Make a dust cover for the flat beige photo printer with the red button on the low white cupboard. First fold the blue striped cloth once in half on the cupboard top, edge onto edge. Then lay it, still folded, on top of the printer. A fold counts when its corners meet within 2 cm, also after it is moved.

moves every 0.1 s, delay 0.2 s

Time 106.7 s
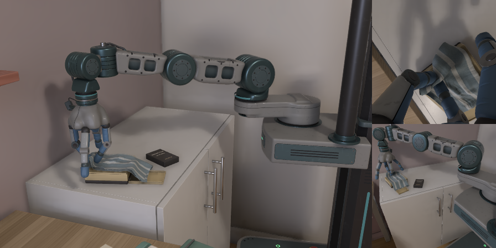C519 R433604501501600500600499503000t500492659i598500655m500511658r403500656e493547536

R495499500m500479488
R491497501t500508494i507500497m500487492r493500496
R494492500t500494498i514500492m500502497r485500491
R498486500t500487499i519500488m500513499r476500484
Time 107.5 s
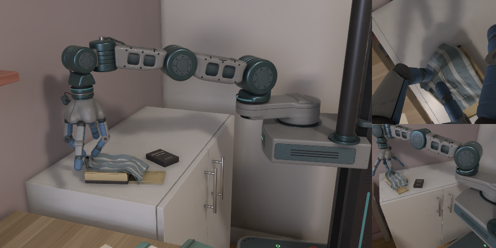C519 R430599501500600500600500503020t500480657i615500645m500519657r382500643e493542533

R512463503501504500500i504500496e516469493
R517465503500505500500e514471501
R517471504500504500500e512477507
R516479504500503500500e510482507
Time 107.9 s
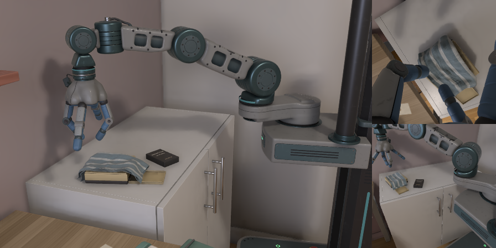C519 R434586502500600500600500499030t500475657i623500639m500525657r377500638e500527529

R511489502i500500501e506489504
hold
Ri501500500
hold
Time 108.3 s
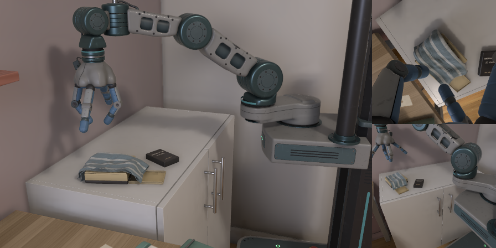C519 R439576503499600500600501494030t500475657i624500638m500525657r376500638e504520531

hold
hold
R501511500
R503522499
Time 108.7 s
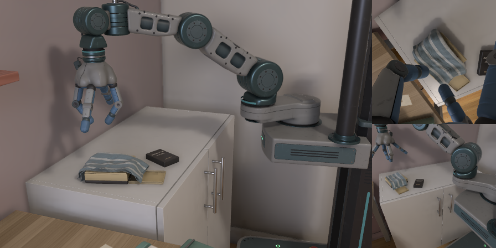C519 R440576503500600500600500494030t500475657i624500638m500525657r376500638e504520531

R505533499e489533496
R506538500
R504538502
R503535500
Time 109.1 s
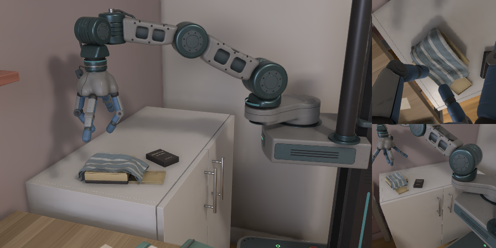C519 R441584502500600500600500494030t500475657i625500638m500525657r376500638e501528529

R502528499
R501523500
R501517500
R501514500
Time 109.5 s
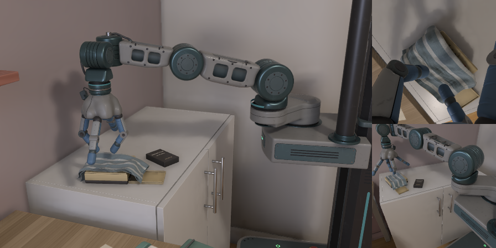C519 R442599502500600500600500494030t500475657i625500638m500525657r376500638e499543528

R500510500
R500508501
R500504501
hold
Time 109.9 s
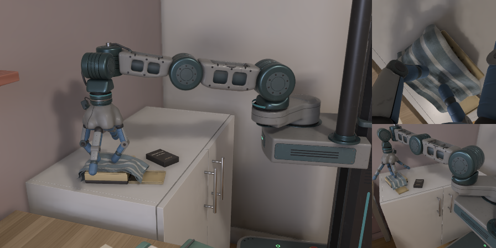C519 R442605502500600500600500494030t500475657i625500638m500525657r376500638e499549527

hold
R502501500
R505501500
R508500499e509500495
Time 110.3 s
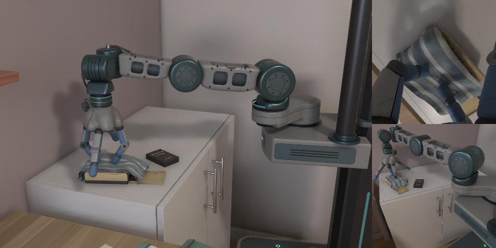C519 R442606503500600500600500494029t500476657i625500638m500524657r376500638e499550527

R510500499m500502501e512499494
R511500499e513499494
R509500500
R505498500
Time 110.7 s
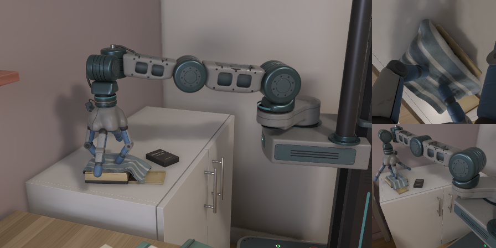C519 R446606502500600500600500494029t500476657i625500638m500524657r376500638e502550526

R502495500
R500490500
R500484500
R500478500m500499500
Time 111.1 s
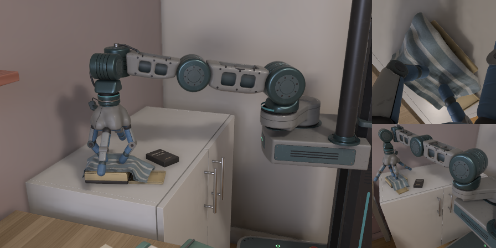C519 R448605502500600500600500494030t500476657i625500638m500525658r376500638e505549525

R499474501
R492472501
R485472502
R481477502
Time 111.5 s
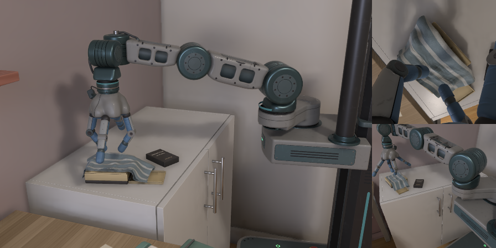C519 R447595502500600500600500494030t500476657i625500638m500524658r376500638e505540525

R482483502
R489491501
hold
hold
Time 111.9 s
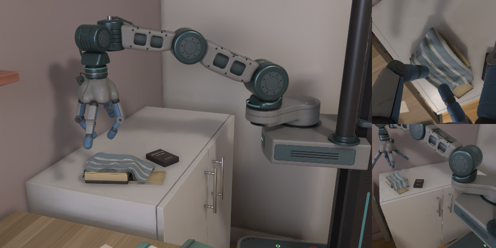C519 R440586503501600500600499494029t500476657i625500638m500524658r376500638e501530529

hold
hold
hold
hold
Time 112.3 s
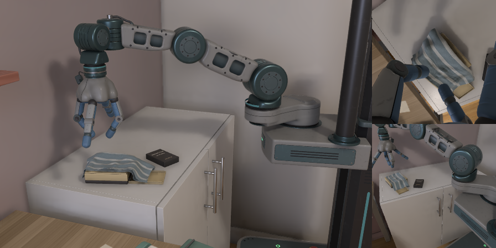C519 R440586503500600500600500494029t500476657i625500638m500524658r376500638e500530530

hold
hold
hold
hold
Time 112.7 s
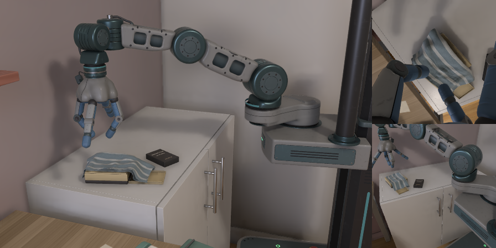C519 R440586503500600500600500494029t500476657i625500638m500524658r376500638e500530530

hold
hold
hold
hold
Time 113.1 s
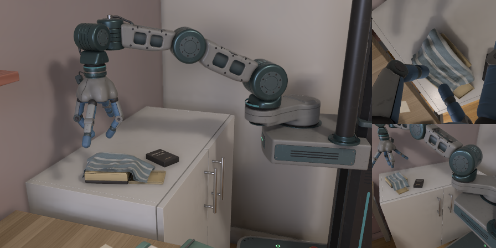C519 R440586503500600500600500494029t500476657i625500638m500524658r376500638e500530530

done
